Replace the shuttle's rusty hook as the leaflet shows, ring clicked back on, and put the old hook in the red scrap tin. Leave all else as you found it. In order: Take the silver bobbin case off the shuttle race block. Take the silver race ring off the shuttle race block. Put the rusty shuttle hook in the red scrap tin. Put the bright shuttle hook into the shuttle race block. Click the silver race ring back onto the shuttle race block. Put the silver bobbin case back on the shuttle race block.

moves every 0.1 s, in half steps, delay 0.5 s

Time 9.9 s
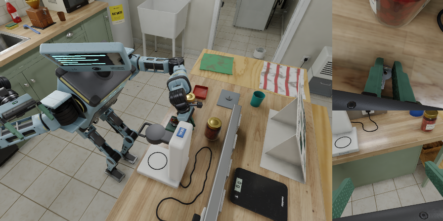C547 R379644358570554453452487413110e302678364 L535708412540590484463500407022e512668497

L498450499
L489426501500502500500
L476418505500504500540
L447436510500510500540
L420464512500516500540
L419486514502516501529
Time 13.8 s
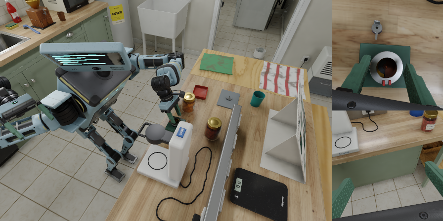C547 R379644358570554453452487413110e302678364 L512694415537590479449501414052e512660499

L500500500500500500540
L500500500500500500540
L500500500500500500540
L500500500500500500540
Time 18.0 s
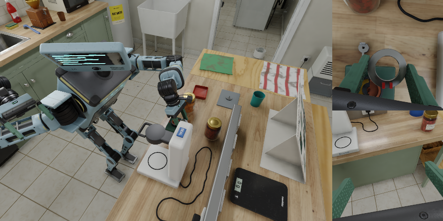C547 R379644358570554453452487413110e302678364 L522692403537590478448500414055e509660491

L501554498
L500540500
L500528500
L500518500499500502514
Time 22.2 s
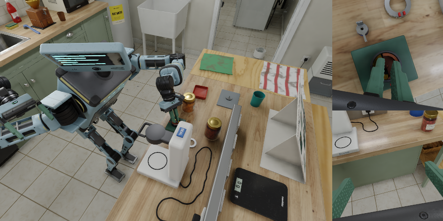C547 R379644358570554453452487413110e302678364 L512698415527590467421501438005e514666506

L500472500
L500472500
L500482500
hold
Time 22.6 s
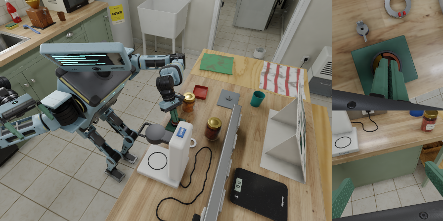C547 R379644358570554453452487413110e302678364 L512698415527590467421501438003e514666507

hold
L497492518500498500500
L490486540500496500500
L485490569500492500500
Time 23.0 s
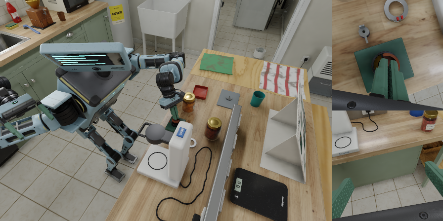C547 R379644358570554453452487413110e302678364 L512692415527590467421501438003e514663506

L479498593500490500500
L478500604500490500500
L478500607502488501500e495496592
L480502608502488501500
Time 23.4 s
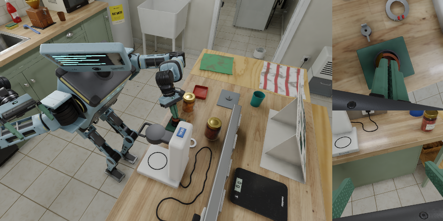C547 R379644358570554453452488413110e302678364 L511691418527590467422501437003e514663507

L487502609502488501500
L503502608502486501500
L520500606502484501500
L543500596502484501500
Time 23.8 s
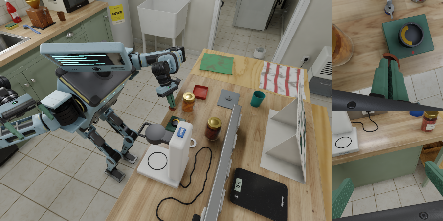C547 R379644358570554453452488413110e302678364 L507690435530590468426501433003e515663522

L564500584500484500500
L583500569500484500500
L595500553500484500500e473510545
L602500538500486500500
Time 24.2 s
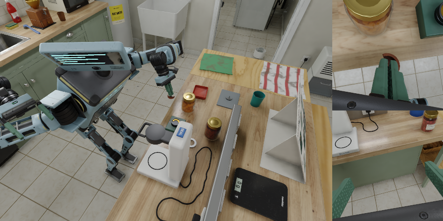C547 R379644358570554453452488413110e302678364 L505690458533590471433501426003e511664544

L605498530500486497500
L605500528500486497500
L599502525500488500500
L577516518500492500500
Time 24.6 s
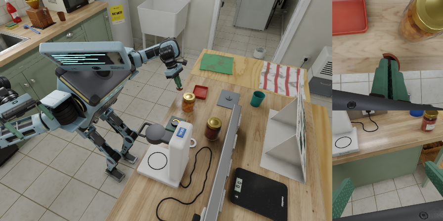C547 R379644358570554453452487413110e302678364 L521690478535590476443500418003e503668562

L553532510501494498500
L528536504
L509532502
L500518500498500499500
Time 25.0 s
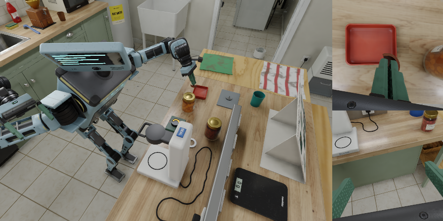C547 R379644358570554453452487413110e302678364 L543690485538590479452500412003e502670565

hold
hold
hold
L500518507
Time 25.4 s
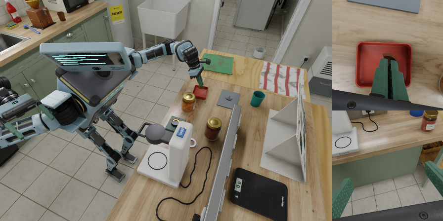C547 R379644358570554453452487413110e302678364 L553696487538590481455500411003e502672564

L499536514
L499544512
L499540504e493502510
L500530500e496502505
L500518500500500500513
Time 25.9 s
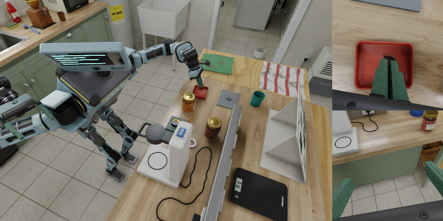C547 R379644358570554453452487413110e302678364 L553698487539590480455500411003e502673565

hold
L500502500
hold
hold
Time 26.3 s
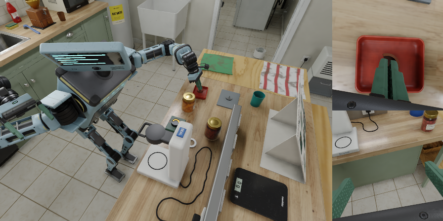C547 R379644358570554453452487413110e302678364 L552706489539590481455500411003e500675568

hold
L500478500
L500454500
L506430499
L516418495500500500530
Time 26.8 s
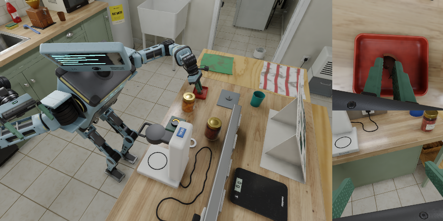C547 R379644358570554453452487413110e302678364 L553709489539590481455500411016e500676568

L545434484501504498500
L575462474500506497500
L592484469500506497500e531486443
L596494470500506497500e529488439
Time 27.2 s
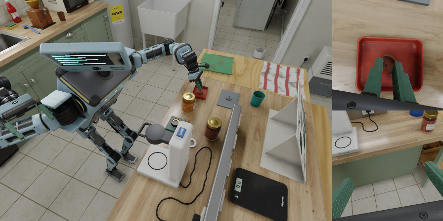C547 R379644358570554453452487413110e302678364 L553702489539590481455500411016e500674568

L597498469498506496500e528492434
L597502469498506496500e528496424
L594504469498506496500e525490421
L588512471500506497500
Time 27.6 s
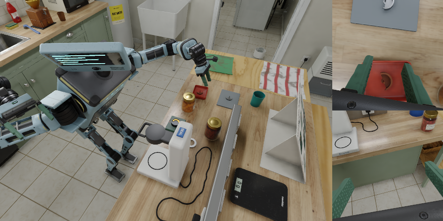C547 R379644358570554453452487413110e302678364 L564690485539590479452500412046e505671559

L569524480501504496500
L547536485501504496500
L528538494
L511530499
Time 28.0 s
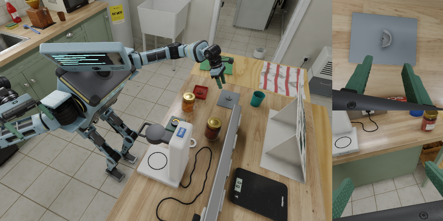C547 R379644358570554453452487413110e302678364 L585690478539589476448500415046e511668544

L503516500
hold
hold
L493518502
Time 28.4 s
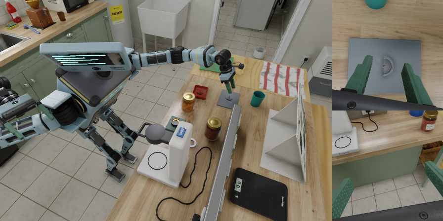C547 R379644358570554453452487413110e302678364 L598696474539589475445501417046e515668530

L489534504500502500470
L492538504
L496530502
L497524500
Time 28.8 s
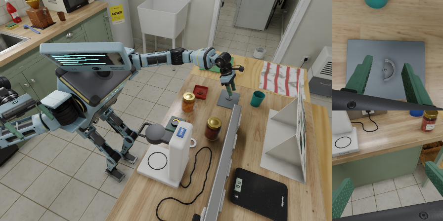C547 R379644358570554453452487413110e302678364 L599699474539588475445501417046e515670529

L500516500
hold
hold
L500500500500500500484
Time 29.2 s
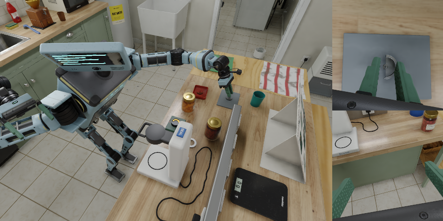C547 R379644358570554453452487413110e302678364 L597704475539588475444501417023e515673532

hold
hold
hold
L500498500
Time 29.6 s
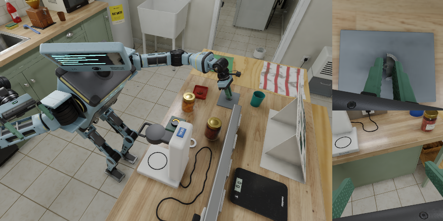C547 R379644358570554453452487413110e302678364 L597708475539588475444501417016e514675533

L500488500
L500478500
L500472500
L500472500
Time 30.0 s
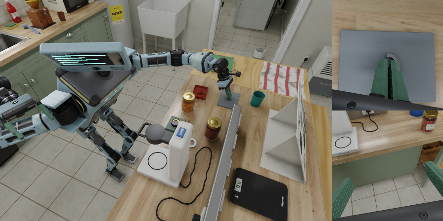C547 R379644358570554453452487413110e302678364 L597708475539588475444501417003e514675533

L500480500
hold
hold
hold
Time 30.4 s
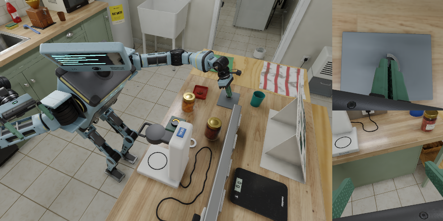C547 R379644358570554453452487413110e302678364 L597706475539588475444501417003e515674533

L498476499
L496452495
L485444471
L471454442
L459472418
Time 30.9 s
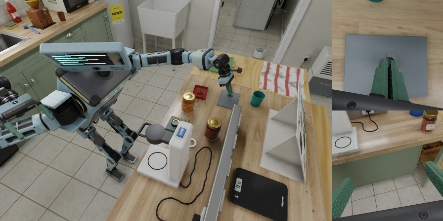C547 R379644358570554453452487413110e302678364 L597702475539588475444501417003e515672532

L452490408500500500500
L449498405
L444500409
L435502414
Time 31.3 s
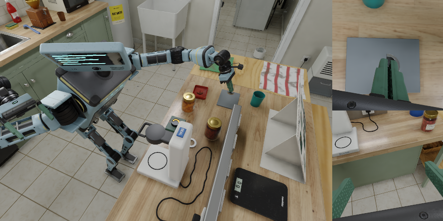C547 R379644358570554453452487413110e302678364 L596694472539588474444501417003e515668530

L427502421
L419500428499500502500
L413500436
L409500445
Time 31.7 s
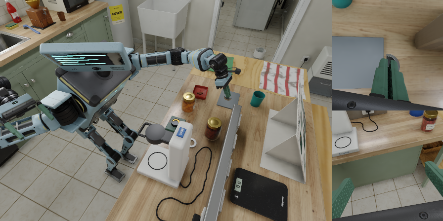C547 R379644358570554453452487413110e302678364 L587690456540588475444501417003e515666521

L404500454e499490489
L399500460
L396500468
L396502471
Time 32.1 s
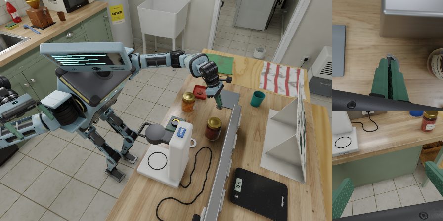C547 R379644358570554453452487413110e302678364 L573690438540588475445501417003e515666515

L398500472
L398500472
L401500475
L416504478
